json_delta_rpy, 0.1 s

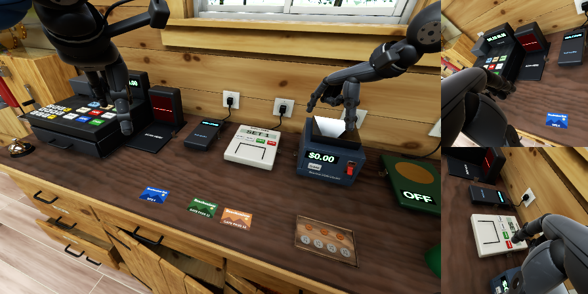R 413 -459 297, 0 4 -100, 100 1 0, 64, tips 17 -10 123, 28 98 125, 6 44 75, -13 40 67. L 498 -15 359, 0 0 -100, -100 0 0, 96, tips 17 13 122, 29 -106 123, 6 -107 125, -18 -107 121. Camera 122 -37 527, 73 -33 -60, -41 -91 0

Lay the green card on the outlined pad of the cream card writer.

{"right": {"position": {"x": 2.8, "y": 5.3, "z": -7.0}, "rotation": {"roll": 3.4, "pitch": -0.5, "yaw": 1.1}, "grip": 0.50, "thumb": {"thumb_x": 0.0, "thumb_y": 2.7, "thumb_z": -0.7}, "index": {"index_x": 0.0, "index_y": -2.5, "index_z": -3.2}}, "left": {"position": {"x": 0.2, "y": -0.4, "z": -0.1}}}
